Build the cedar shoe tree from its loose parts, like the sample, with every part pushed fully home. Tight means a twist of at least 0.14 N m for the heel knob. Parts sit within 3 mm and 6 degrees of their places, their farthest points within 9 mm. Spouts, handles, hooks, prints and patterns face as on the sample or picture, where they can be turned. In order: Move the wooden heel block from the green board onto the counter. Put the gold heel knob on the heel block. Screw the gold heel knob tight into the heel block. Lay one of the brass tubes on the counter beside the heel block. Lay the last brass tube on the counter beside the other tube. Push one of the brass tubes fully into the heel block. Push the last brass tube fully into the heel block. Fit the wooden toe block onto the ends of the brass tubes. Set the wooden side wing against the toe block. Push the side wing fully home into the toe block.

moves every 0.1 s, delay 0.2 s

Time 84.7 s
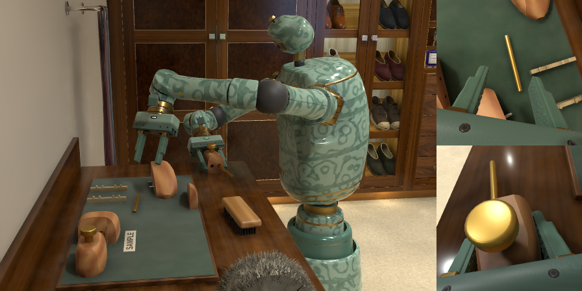C515 R498620618530551420406501465055e497602733 L451591553482583448405500532050e530549561

L488498485499482500500
L490505488499484500500
L492511492499487501500
L496509495
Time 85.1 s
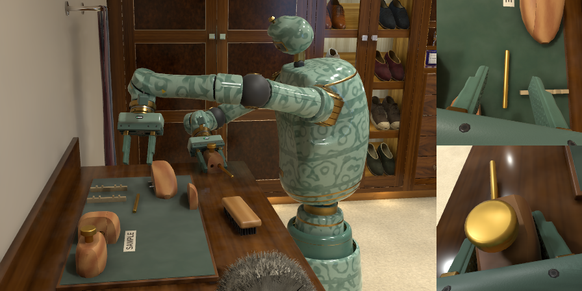C515 R498620618530551420406501465055e496602733 L446590546497584445400500505050e520548572

L499503498500498500500
L501500500500500500500
hold
hold
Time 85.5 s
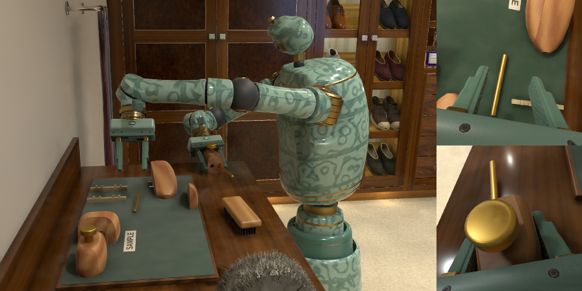C515 R498620618530551420406501465055e496602733 L444593544504583445400500492050e514552579

L503509498500500500474
L505521496
L504529495
L502531495499500500500
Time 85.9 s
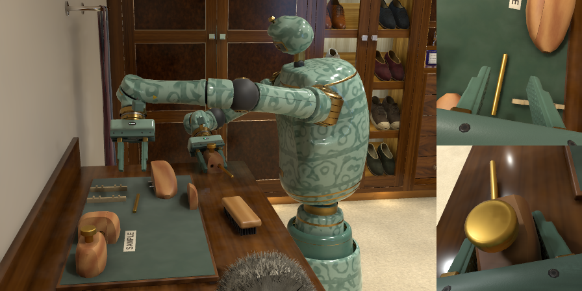C515 R498620618530551420406500465055e496602733 L445595544504583445400500493030e515552578

L502531494
L501529493
L501522493
L501516494
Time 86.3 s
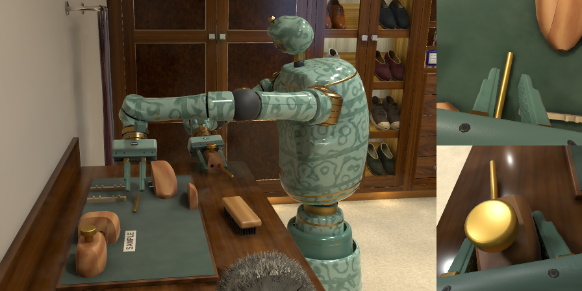C515 R498620618530551420406501465055e496602733 L446608541504583444400500493024e515559575

L501508496
hold
hold
hold
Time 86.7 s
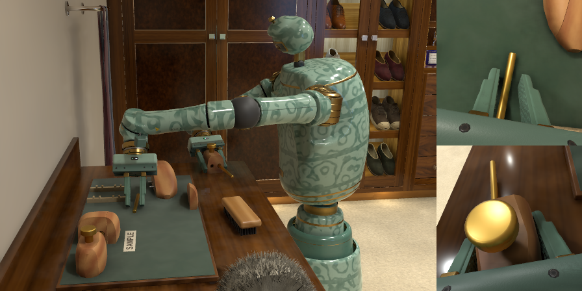C515 R498620618530551420406501465055e496602733 L446615539504583444400500493024e515563574

L501500500
L501502500
L500504500
L500499500
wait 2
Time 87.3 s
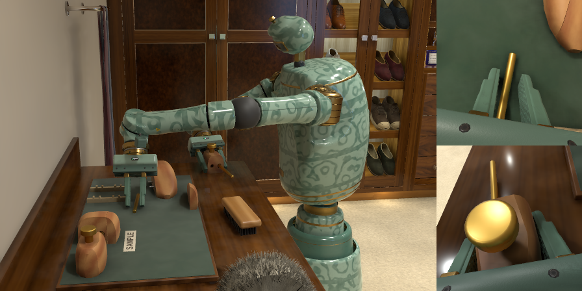C515 R498620619530551420406500465055e496602733 L446615539504583444400500493024e515563574

L501500500
hold
hold
L501499500500500500476
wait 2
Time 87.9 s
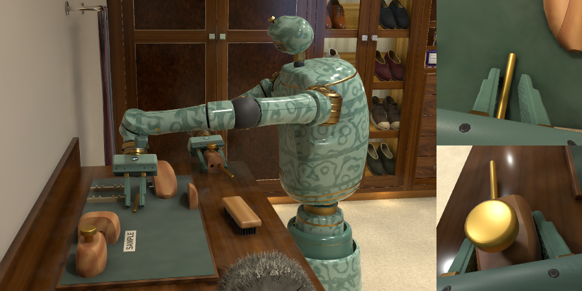C515 R498620619530551420406501465055e496602733 L446615539504583444400500493024e515563574

L500500500
L500498500
L500489501
L500478501500502500500
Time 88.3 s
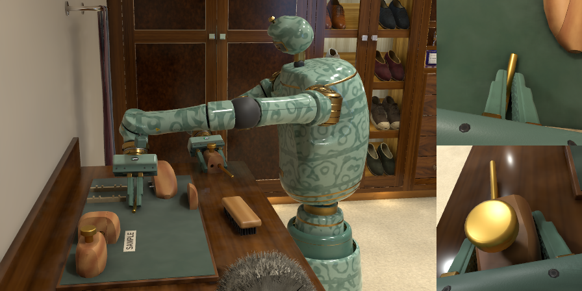C515 R498620619530551420406501465055e496602733 L446615539504583444400500493008e515563574

L501472501500507500500
L502472502500513500500
L505478506501517500500
L507484510501519500500
